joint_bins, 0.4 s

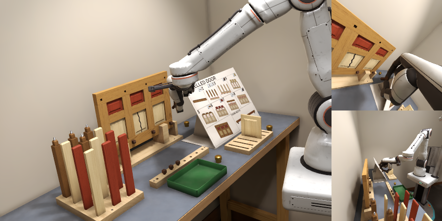R joints -12 7 118 -93 73 93, 610 -102 219, 15 -38 -91, 46 -79 41, 0, tips 25 52 154, 26 81 156, 9 64 89, -14 60 79, -31 60 72. Torso joints 471. Base. Camera 99 1050 610, 42 -85 -30, -91 -41 -11

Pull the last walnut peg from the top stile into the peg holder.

102 156 140 117 126 61 0 128 128 128 128 128 128 128 128 128 128 128 128 128 128 128 128 128 128 128
